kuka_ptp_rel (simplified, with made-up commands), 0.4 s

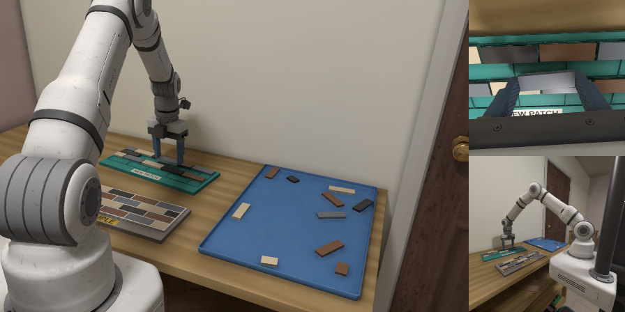R joints -18 49 86 0 45 21, 649 187 45, 0 0 -100, -4 -100 0, 70. Torso joints 548. Base. Camera -263 -399 549, 84 34 -42, 39 -92 4

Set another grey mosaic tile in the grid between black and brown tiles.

PTP_REL {A1 -0.57, A2 0.90, A3 -1.56, A4 -0.31, A5 0.73, A6 2.90}
GRIP(60.0)
